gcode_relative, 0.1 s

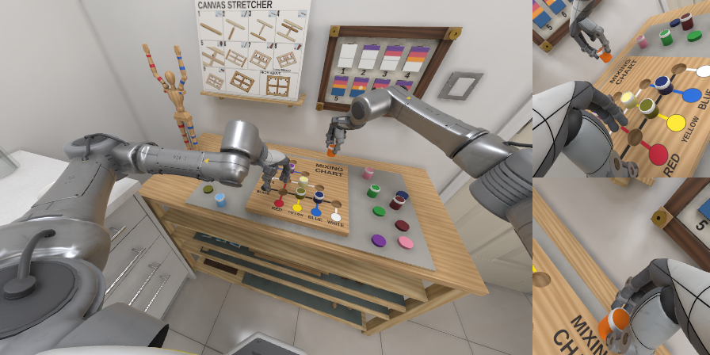R 807 -39 135, 2 1 -100, 93 36 2, 28, tips 14 25 134, 26 69 136, 7 70 136, -11 46 61. L 557 123 116, 3 -1 -100, -89 46 -3, 51, tips 13 -17 134, 26 -84 135, 7 -84 135, -11 -43 71. Base. Camera 137 26 530, 71 22 -67, 30 -95 0

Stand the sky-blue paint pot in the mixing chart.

T1 G91 G1 X-1.3 Y23.7 Z-0.1 A-0.1 B0.1 C0.8 S12.7
T2 G91 G1 X-7.3 Y22.8 Z0.0 A0.0 B0.0 C0.0 S51.1
